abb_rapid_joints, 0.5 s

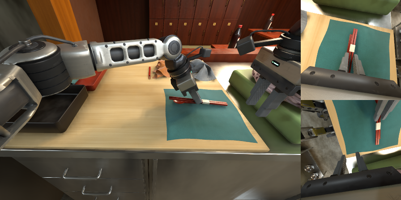R joints 127 64 -105 120 113 -98 -33, 348 -256 110, 0 0 -100, 100 -3 0, 30. L joints 94 1 -94 66 115 -58 -35, 476 -167 30, -4 -57 -82, -100 7 0, 15. Torso joints 374. Base. Head 0 40. Camera 125 0 315, 77 0 -64, 0 -100 0
T_ROB_R: MoveAbsJ [127.1,63.7,-105.2,120.0,112.8,-97.8,-32.5], vmax, fine, tool0;
T_ROB_R: g_MoveTo 29.9;
T_ROB_L: MoveAbsJ [94.4,0.7,-93.9,66.3,114.8,-58.1,-34.7], vmax, fine, tool0;
T_ROB_L: g_MoveTo 15.0;
Set_torso [374.2];
Set_base [0.0,0.0,0.0];
Set_head [0.0,39.9];

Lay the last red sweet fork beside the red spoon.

T_ROB_L: g_MoveTo 26.0;
Set_base [-0.1,0.0,0.0];
